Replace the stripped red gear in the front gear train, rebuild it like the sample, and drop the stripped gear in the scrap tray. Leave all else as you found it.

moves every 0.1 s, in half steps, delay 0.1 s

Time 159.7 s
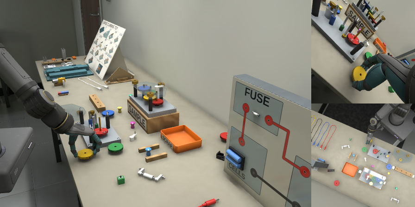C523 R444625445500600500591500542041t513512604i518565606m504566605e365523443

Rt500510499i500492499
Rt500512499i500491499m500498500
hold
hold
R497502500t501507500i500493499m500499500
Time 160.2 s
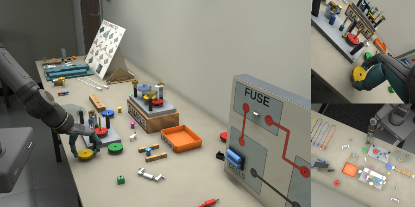C523 R444625445500600500591500542041t513512604i518565606m503566605e365523443

Rt501507499
Rt501508499
Rt501509499i499493499
Rt501510499i499492499
Rt501511499
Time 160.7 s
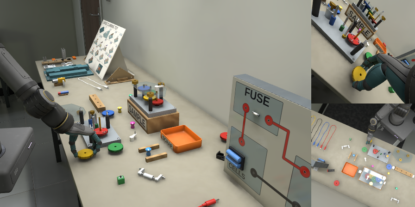C523 R444625446500600500591500542041t512511605i518565606m503566605e365523443

Rt500506500i500496500
Rt500499500i501500500m501500500
Ri500501500m500501500
Rt500498500i500502500m500502500
Rt500498500i500502500m500503500
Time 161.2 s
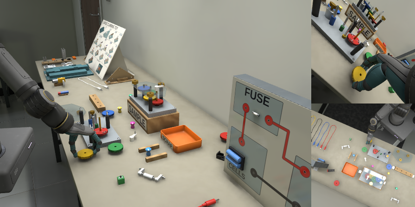C523 R444625446500600500591500542044t512510605i518566606m504567605e365523443

Rt500497500i500503500m500504500
Rt500494500i500507500m500506500
Rt500496500
hold
hold
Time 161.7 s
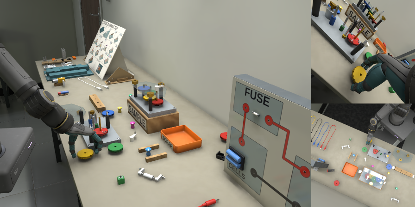C523 R444625446500600500591500542055t512505605i518573606m504573605e365523443

R499490498m500501500
R499470498
R501442507
R504418523
R512410550
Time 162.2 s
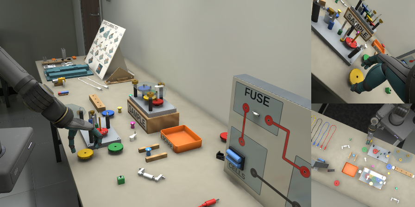C523 R444617447500600500591500542057t512505605i518574606m504574605e358523441

R520420578
R525446602
R530476617
R525508608
R518538579
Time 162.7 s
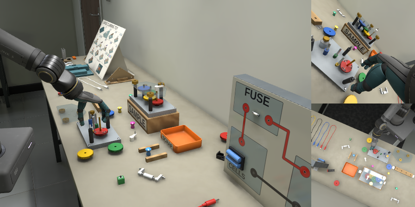C523 R449606465500600499591501542057t512505605i518574606m504574605e354523442

R510560545
R503570519
R498566504t501500500i500502500
R497554497t501504500i500499500m500498500
R498536494t500501500i500500499
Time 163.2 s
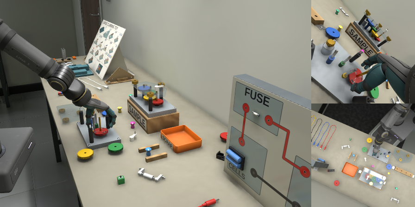C523 R451617474500600500591500542057t512505605i518575606m504574605e365523446

Rt500502500i500497500m500498500
Rt500502500i499500500
Rt500507500i500497500m500497500
Rt500501500i500499500m500499500
Rt500505500i500495500m500498500
